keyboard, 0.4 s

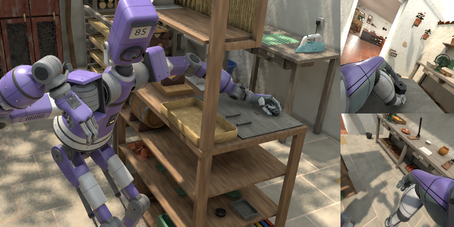R -248 605 1073, -5 97 25, 85 17 -50, 80, tips 15 -1 124, 21 95 125, 4 94 125, -12 95 122. L 560 838 1762, 45 43 -78, -89 21 -40, 27, tips 15 -18 124, 15 -76 126, 6 -44 74, -10 -40 66. Base. Camera 864, 2 44 90, 100 -5 0

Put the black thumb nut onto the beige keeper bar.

L> d2 f1 s2 e1 x9 thumb 0 -7 0 index 1 6 -1 middle 0 0 1 ring 0 0 1
